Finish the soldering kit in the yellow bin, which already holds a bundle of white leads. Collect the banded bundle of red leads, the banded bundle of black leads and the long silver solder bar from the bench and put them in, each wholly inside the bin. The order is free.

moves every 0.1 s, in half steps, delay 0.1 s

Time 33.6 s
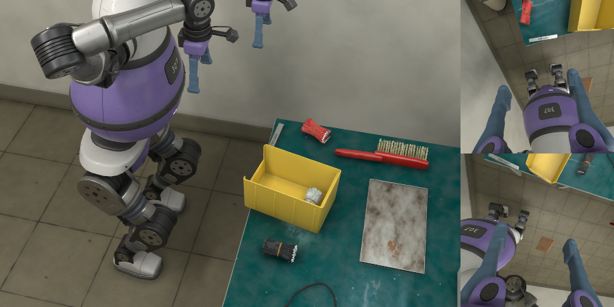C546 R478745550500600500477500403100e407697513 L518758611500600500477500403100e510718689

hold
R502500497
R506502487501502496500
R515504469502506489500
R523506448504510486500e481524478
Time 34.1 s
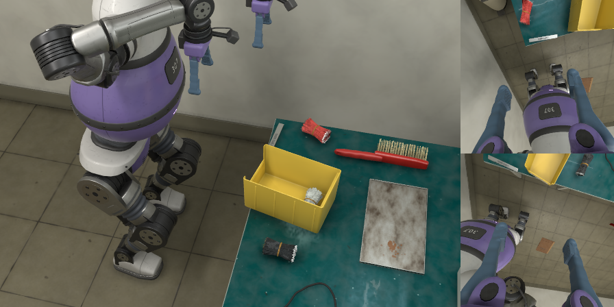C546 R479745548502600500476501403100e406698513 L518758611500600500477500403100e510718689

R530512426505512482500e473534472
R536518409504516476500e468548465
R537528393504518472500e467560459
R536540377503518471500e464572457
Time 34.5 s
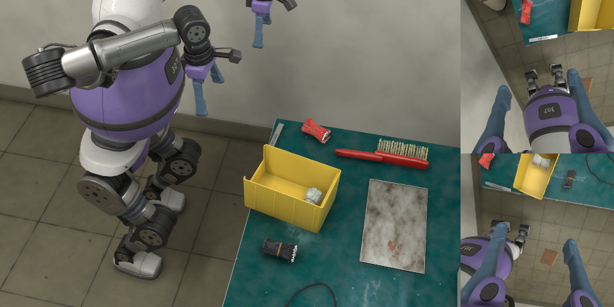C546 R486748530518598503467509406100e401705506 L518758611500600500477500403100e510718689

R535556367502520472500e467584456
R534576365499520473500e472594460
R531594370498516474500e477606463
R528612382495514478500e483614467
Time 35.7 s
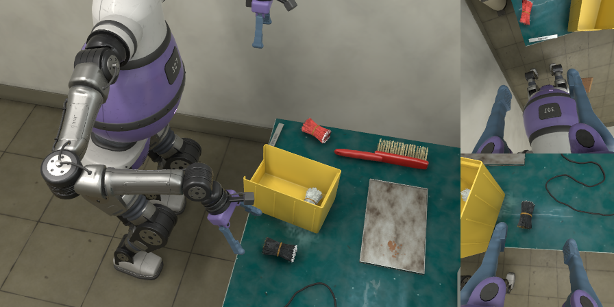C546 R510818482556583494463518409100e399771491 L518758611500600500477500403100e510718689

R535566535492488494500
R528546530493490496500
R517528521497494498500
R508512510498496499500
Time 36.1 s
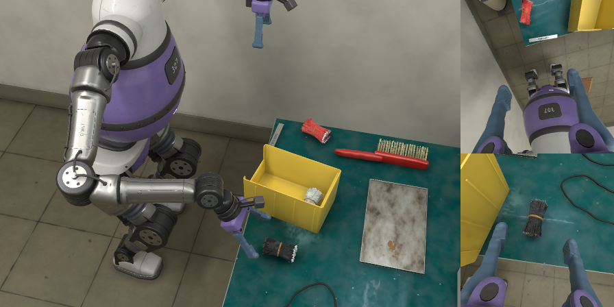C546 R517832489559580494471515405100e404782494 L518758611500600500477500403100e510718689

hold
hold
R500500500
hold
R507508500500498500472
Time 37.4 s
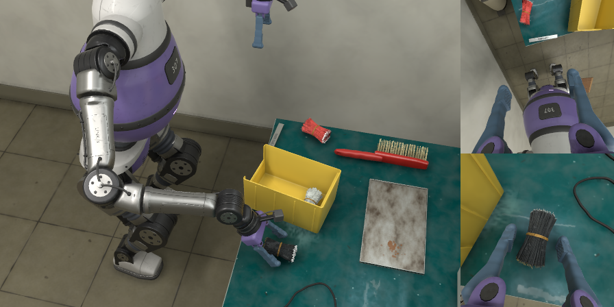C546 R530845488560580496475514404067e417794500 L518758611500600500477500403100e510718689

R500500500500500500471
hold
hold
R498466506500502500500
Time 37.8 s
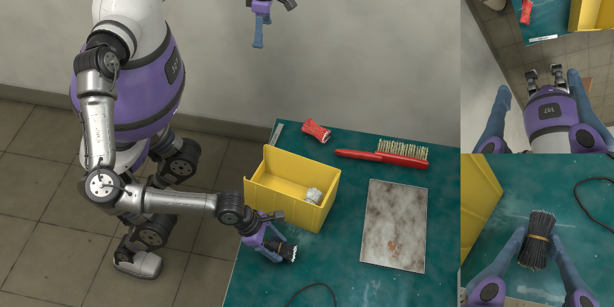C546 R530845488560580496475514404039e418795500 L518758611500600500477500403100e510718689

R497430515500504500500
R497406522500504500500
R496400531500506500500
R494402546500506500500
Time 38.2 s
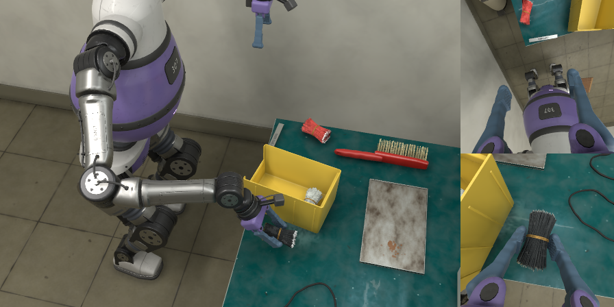C546 R529830492560580494473514405039e416790498 L518758611500600500477500403100e510718689

R489412560500506500500
R486428575500506500500
R485446591502508501500e517506504
R484466600502508501500e524518511
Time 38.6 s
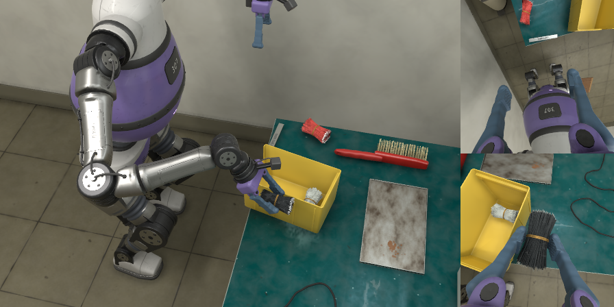C546 R527812507559580491467513406039e417785496 L518758611500600500477500403100e510718689

R484478604500508500500e529524514
R484490607500508500500
R486500608500508500500
R488510605502508501500
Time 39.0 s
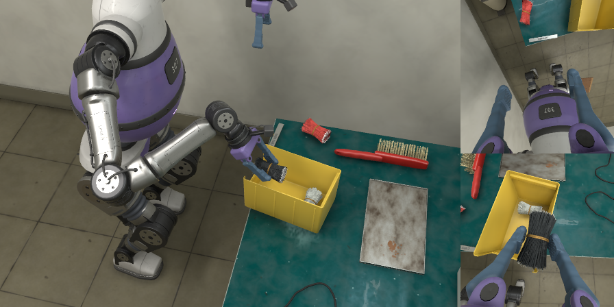C546 R523808530559580487461513409039e424790499 L518758611500600500477500403100e510718689

R489518596502508501500
R495516566501506498500
R497510534
R498506513502500501500
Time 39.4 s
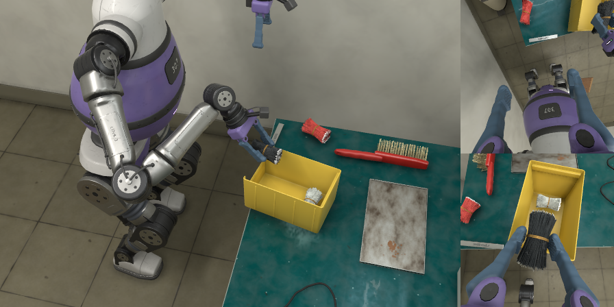C546 R521811547558580484456514411039e434797506 L518758611500600500477500403100e510718689

R499504504
hold
R500500500
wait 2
R514526497e499514509
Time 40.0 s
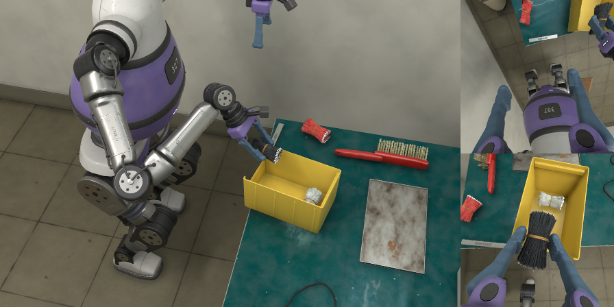C546 R521811548558580485456514411039e434798507 L518758611500600500477500403100e510718689

R529556493498498499500e496522514
R535580487e488524514
R533590486
R520594492500500500500
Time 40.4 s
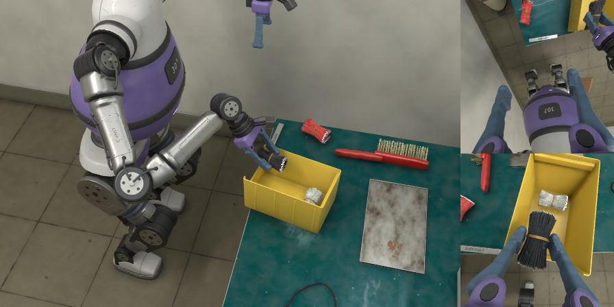C546 R526822547558580484457514411039e433802509 L518758611500600500477500403100e510718689

R504588498
R498568499
R500546500500500500512
R500522500
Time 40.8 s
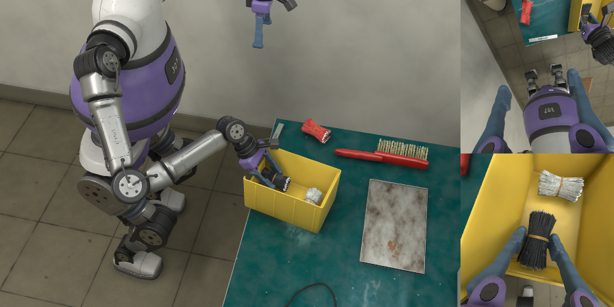C546 R528841545558580484457513411039e430806511 L518758611500600500477500403100e510718689

hold
hold
hold
hold
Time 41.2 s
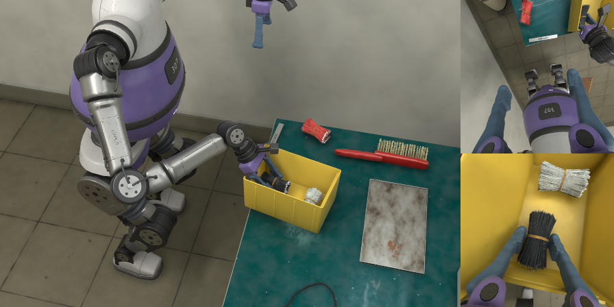C546 R528844545558580484457513411045e429807512 L518758611500600500477500403100e510718689

hold
hold
R500468500 L496492528
R500434500e512486493 L491486557
R499410502e520480492 L486484579
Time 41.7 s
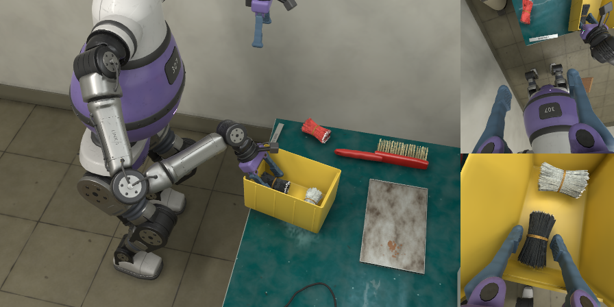C546 R529841545558580485457514411051e430806511 L518757613500600500477500403100e511718691

R501402503e528476490 L485486588
R504398505e539472495 L486494589
R509402515502502504504e553474506 L486504587
R521420540504504508500e577478525 L489514572
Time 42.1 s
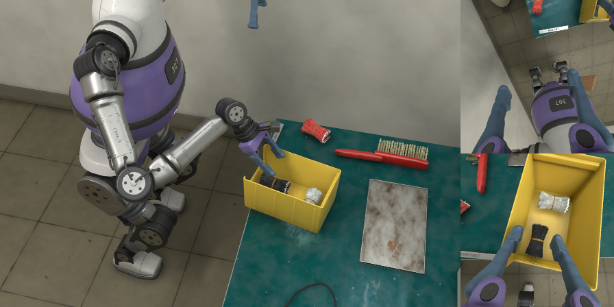C546 R529820546558580484457514411051e436801509 L515755631500600499477500403100e510718710

R532444564508506513509e597464535 L493520551
R541478580511510517500e598452536 L498514525
R544504586509510518504e591452543
R544520589511510517500e580462553 L498500499
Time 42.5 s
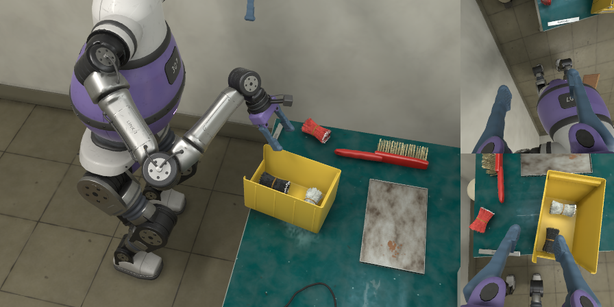C546 R535808559549586486451514414060e455793516 L513758643500600499477500403100e509720721

R544526589513510516504e570472561
R544532589513508516500
R542536588513508516503
R542542585513510516500
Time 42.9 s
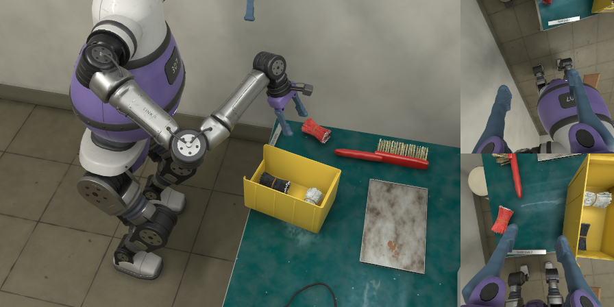C546 R545813578536593491443514419068e471787530 L513758643500600500477500403100e509720721

R541546583513510516500
R540554577513508513500
R537556568512506510500e522508579
R525542545507504507500e512508558
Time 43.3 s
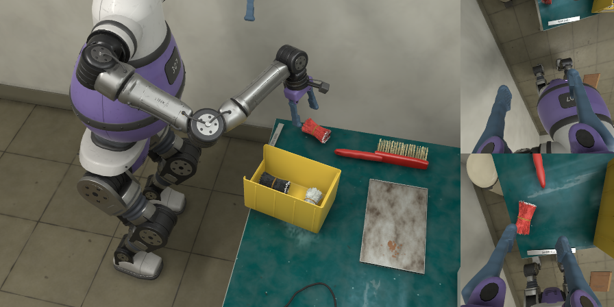C546 R554823597524597497436513425071e480787549 L513758643500600500477500403100e509720721

R513524523505502503500
R504512508
R502504504 L500500500
R502502501
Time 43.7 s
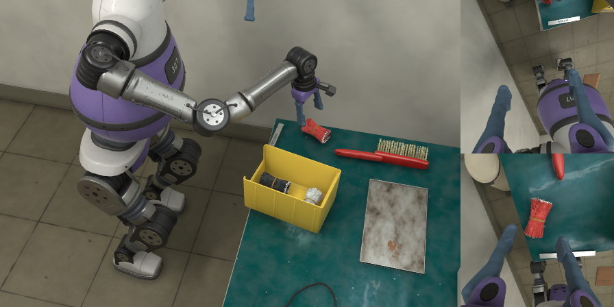C546 R557829603520598501433514427071e482787557 L513758643500600500477500403100e509720721

hold
L500500500
hold
R501502498
R513518492
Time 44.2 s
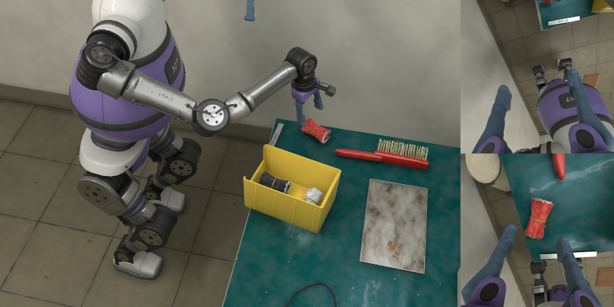C546 R558829604520598501434514427071e482787557 L513758643500600500477500403100e509720721

R525538488500498500500
R530554487
R529562488500498500500
R523556491
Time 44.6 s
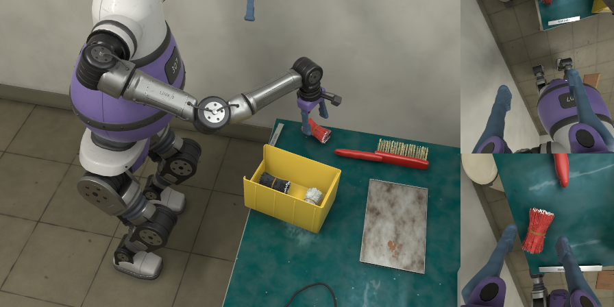C546 R563839601520598501434514426071e482788560 L513758643500600500477500403100e509720721

R516542494500500500460
R509524497500500500460
R504510501500500500460
R502502501501500498469
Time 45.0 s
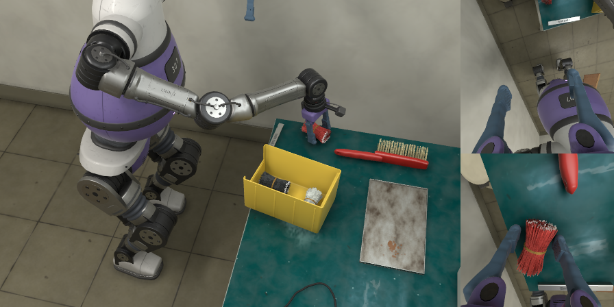C546 R566847600519598501434514426047e483788565 L513758643500600500477500403100e509720721

hold
hold
hold
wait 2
R488474482497498501500
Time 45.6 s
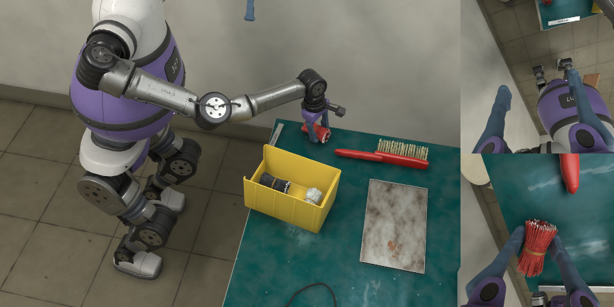C546 R566847600520598502434514426042e483788565 L513758643500600500477500403100e509720721

R475448465496494502500
R467428452498492503500e491496434
R463418447497492505500e488490435
R464416442497492505500e488482435
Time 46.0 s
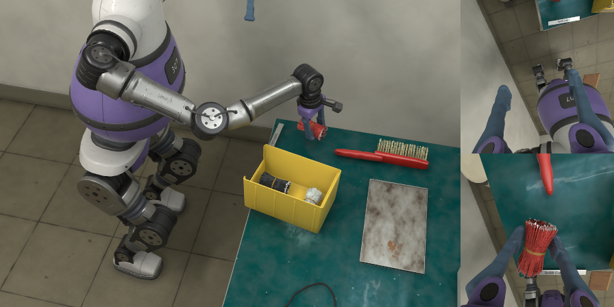C546 R561835592519598500438512423042e481788555 L513758643500600500477500403100e509720721

R463420440497492505500e488480439
R461426431495492504500
R461434424494492506500
R464444416496492507500
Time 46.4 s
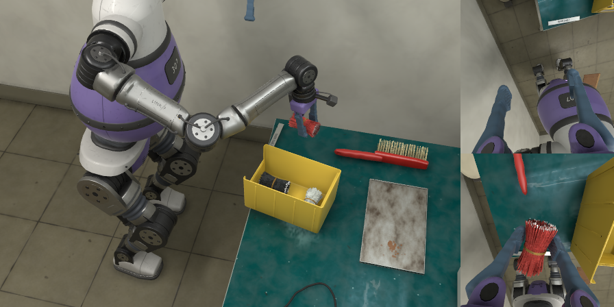C546 R552818578516599498442508419042e478784540 L513758643500600500477500403100e509720721

R467454409495490504500
R469466402495490504500e464472431
R467480401495490504500e459474432
R467492401495490504500
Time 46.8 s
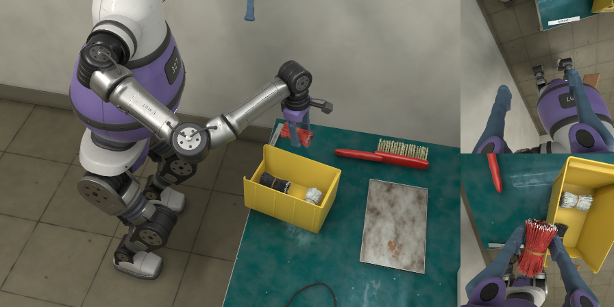C546 R545810557514599495448503415042e471779525 L513758643500600500477500403100e509720721

R464504402495490504500
R463512404495490504500
R465516412495492504500
R476514439496494502500
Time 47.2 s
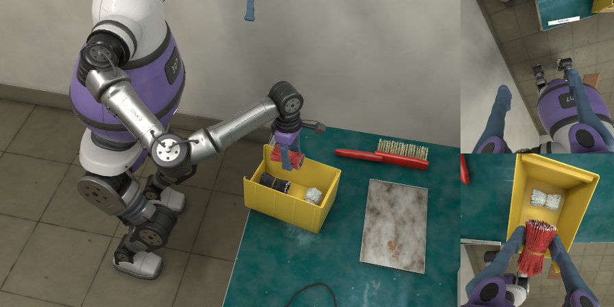C546 R537811536512599492455498411042e460777512 L513758643500600500477500403100e509720721

R487510470496496502500
R495504489
R498500496
hold
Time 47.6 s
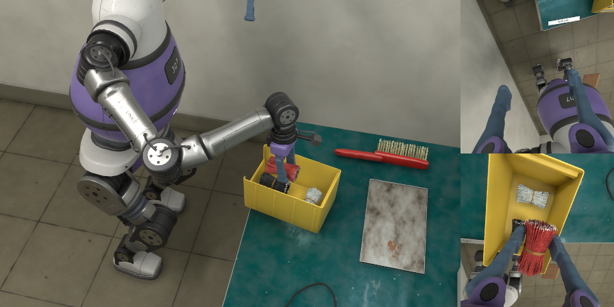C546 R535813529511599490457496410042e455776508 L513758643500600500477500403100e509720721

hold
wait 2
R506530499
R509564497501500498500
R509586497
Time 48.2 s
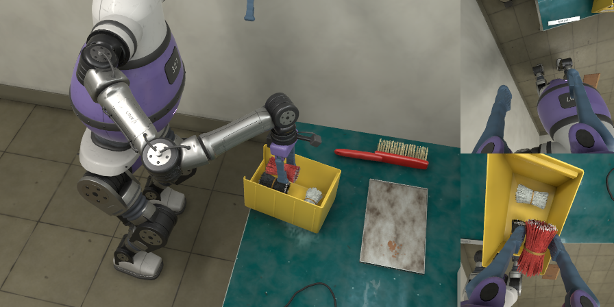C546 R535815529511599490457496410042e455777508 L512758643500600500477500403100e509720721

R508594496
R504592498
R501582498
R500562500e495530511
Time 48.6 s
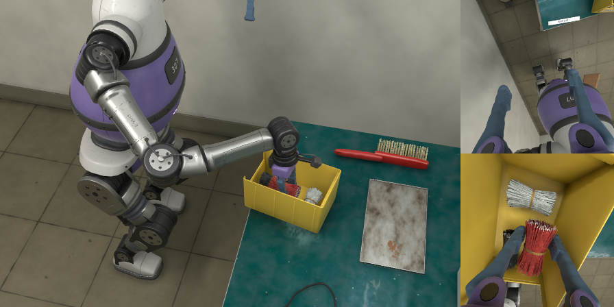C546 R537835528511599491457497410042e454784510 L513758643500600500477500403100e509720721

R500542500500500500512
R500520500
hold
hold
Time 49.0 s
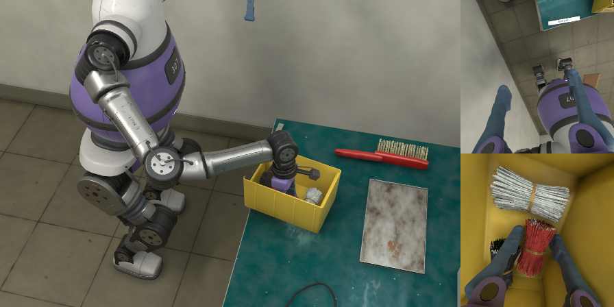C546 R537846528511599491457496410054e453789512 L513758643500600500477500403100e509720721

hold
hold
R499470509500510500500
R498436518502522501500
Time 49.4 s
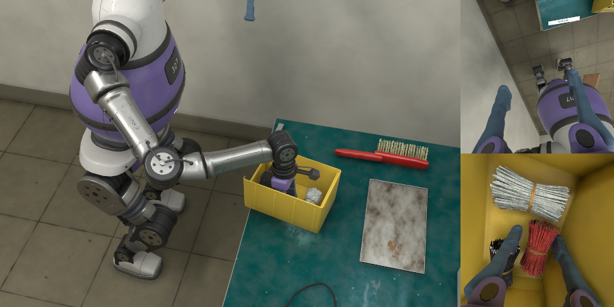C546 R537845528511599491457496410054e453789512 L513758643500600500477500403100e509720721

R499414523502528501500
R497408529503532502500
R497416537503534502500
R496430545503534502497
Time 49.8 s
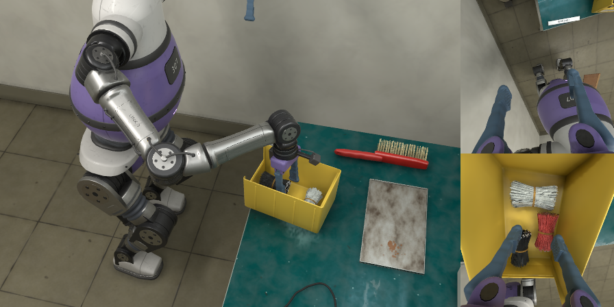C546 R536828533509599490440498420054e456784512 L513758643500600500477500403100e509720721

R496446553503536502500e529480517
R495458559503536502500e530466513
R494472563503536502500e528464512
R494482568503536502500e526470515
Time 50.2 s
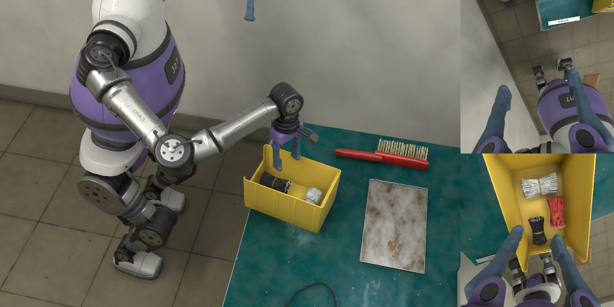C546 R535816545505599491421498439051e462778515 L513758643500600500477500403100e509720721

R493492572503536502500e527470518
R494496575504536501497e526480522
R494500578504536501500e527482525
R494500578504536501495e526484527
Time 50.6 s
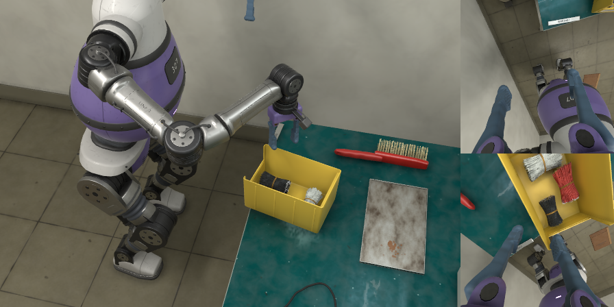C546 R534813560501600492407498463051e468772519 L513758643500600500477500403100e509720721

R494502575504536501500e526502534
R494506575506536499500e523516537
R493516572506536499500e520518535
R495524569504536498500
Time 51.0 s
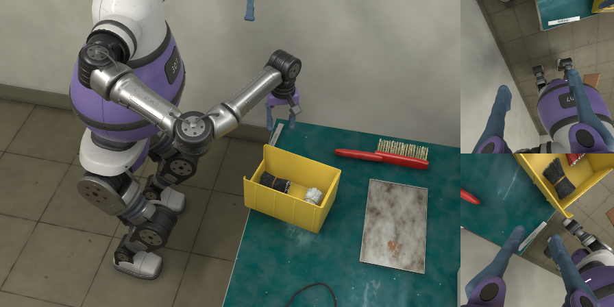C546 R532814577500600495400499490046e474772526 L513758643500600500477500403100e509720721

R496538564503534499500
R496552560503534499497
R496568553504534498497
R496574543504532498500
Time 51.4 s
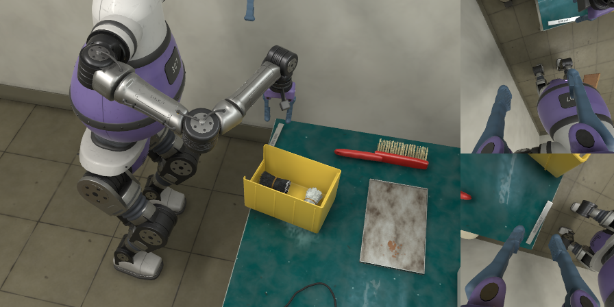C546 R531822592499600498401500517046e478777534 L513758643500600500477500403100e509720721

R497556527504522498500
R498530513501510498500
R499512504500504500500
R501506503
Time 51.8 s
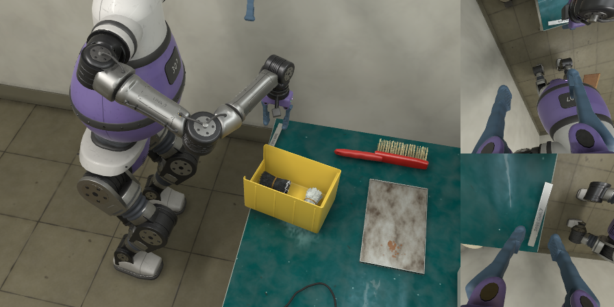C546 R530834598500600499406500533043e477784539 L513758643500600500477500403100e509720721

hold
hold
hold
R500518493502500501488
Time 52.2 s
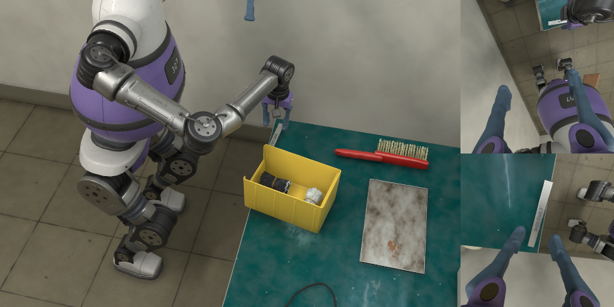C546 R530835599500600500406500534043e477784539 L513758643500600500477500403100e509720721

R499540490503500502500
R499552490
R499552490501500503500
R498544492
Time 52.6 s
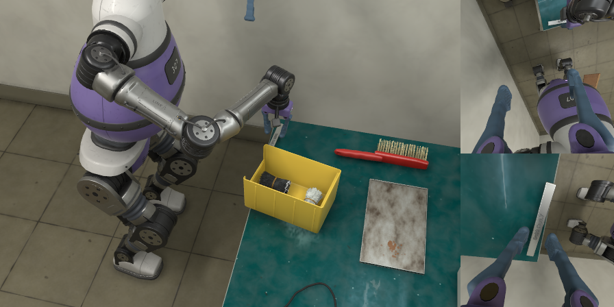C546 R530843597498600501406498534031e476787538 L513758643500600500477500403100e509720721

R498536496500498500469
R499522497
R501510498
hold
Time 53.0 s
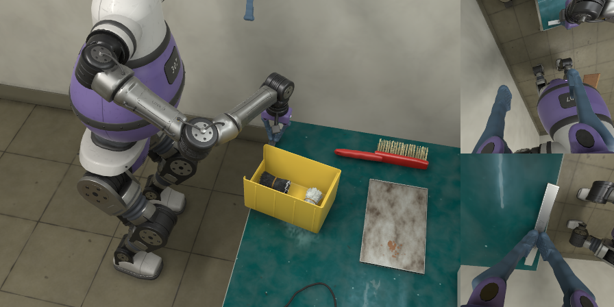C546 R530848596498600501406498533000e475789539 L512757643500600500477500403100e509720721

hold
hold
R501500496
R499484494500502500534
R499482497
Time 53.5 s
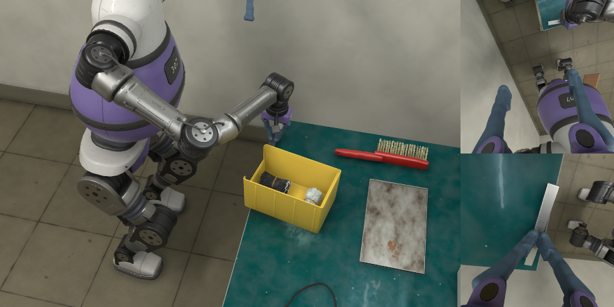C546 R530848596498600501406498533000e475789538 L512758643500600500477500403100e509720721

hold
hold
hold
hold
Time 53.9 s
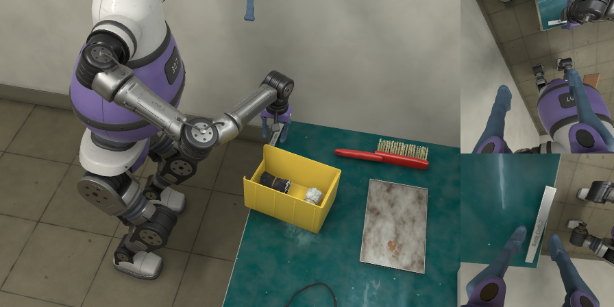C546 R530846596498600501406498534040e475788538 L513758643500600500477500403100e509720721

R500502500
R500512500
R500522500
R500520500
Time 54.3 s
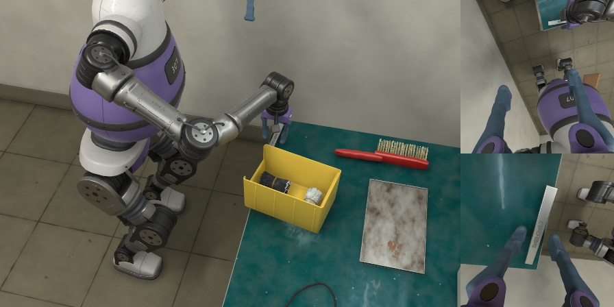C546 R530847596498600501406498534040e475789538 L513758643500600500477500403100e509720721

R500512500
hold
hold
R500504500501500503460
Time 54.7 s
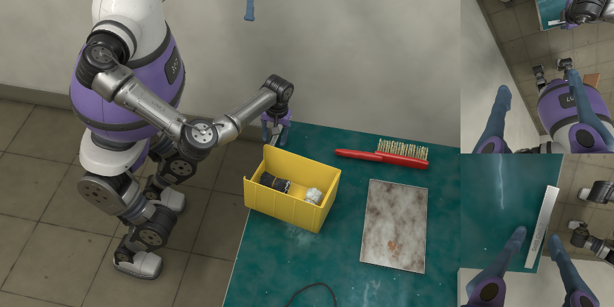C546 R530849596498600501406498534040e474790538 L512758643500600500477500403100e509720721

hold
R499504502500500500500
R497502501
hold
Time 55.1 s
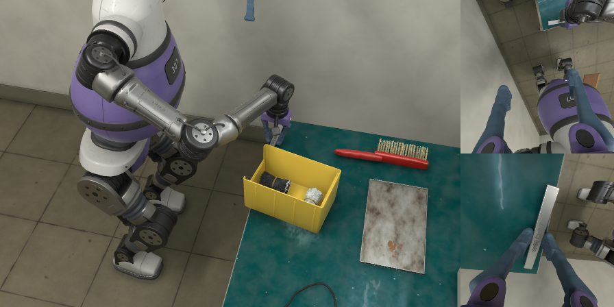C546 R530850596498600501406498534017e475790538 L513758643500600500477500403100e509720721

hold
R501474496500492500500
R501446488500482500500
R505418482500474500500e505466482
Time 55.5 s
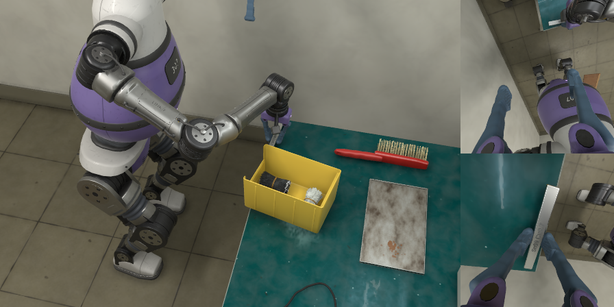C546 R530846595498600501404498530017e475789538 L513758643500600500477500403100e509720721

R505406477500470500500
R506406473500466500500
R505414467500464500500
R508424459500466500500
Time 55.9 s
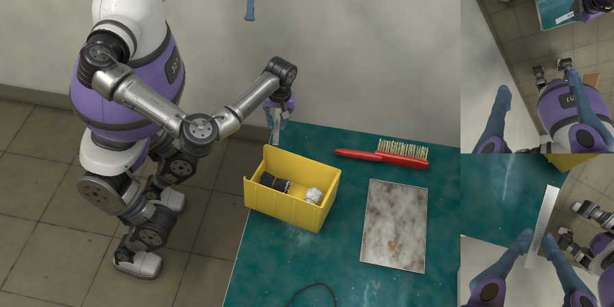C546 R531827590498600501400498506017e476780533 L513758643500600500477500403100e509720721

R508432455500466500500
R509440451500466500500
R510446449500464500500
R510454444498464499500
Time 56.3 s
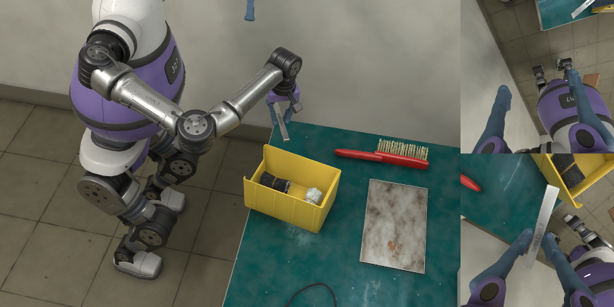C546 R533812579499600501402499479017e475771527 L513758643500600500477500403100e509720721

R511458443498466499500e489466476
R511464443500466500500e489460476
R510470442500466500500e488468478
R510478442500466500500e484478477
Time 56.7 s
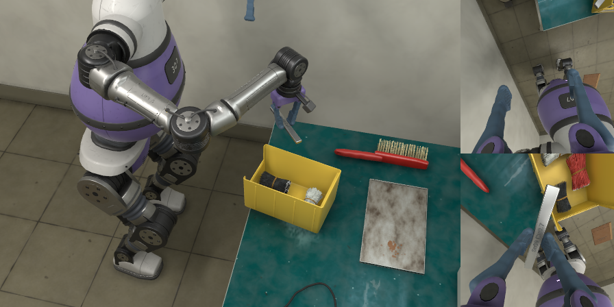C546 R535804567499600500411499454017e472764521 L513758643500600500477500403100e509720721

R510488444500464500500
R509500446498464499500
R510510449498464499500
R510522449500466500500
